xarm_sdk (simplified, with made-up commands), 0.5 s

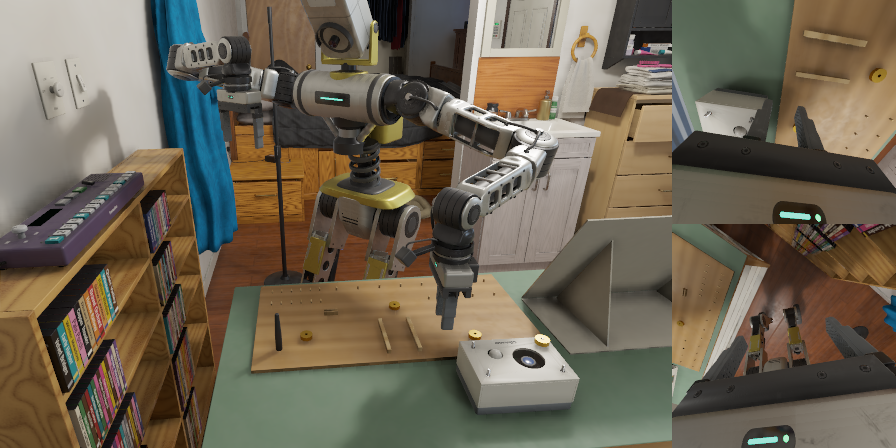R 320 -118 327, 0 0 -100, 0 -100 0, 110. L 382 485 100, 0 0 -100, -77 -64 0, 32. Base. Camera 1013 748 569, -71 -58 -40, -63 78 0
right.set_servo_cartesian([320.3, -118.2, 326.9, 180.0, 0.0, 0.0])
right.set_gripper_position(850)
left.set_servo_cartesian([381.7, 485.0, 100.4, 179.8, 0.1, -50.4])
left.set_gripper_position(251)
base.move(0.0, 0.0, 0.0)

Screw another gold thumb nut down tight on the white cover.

right.set_servo_cartesian([320.3, -118.3, 326.8, 180.0, 0.0, 0.0])
left.set_servo_cartesian([447.3, 354.7, 82.6, 180.0, 0.3, -5.7])
left.set_gripper_position(274)
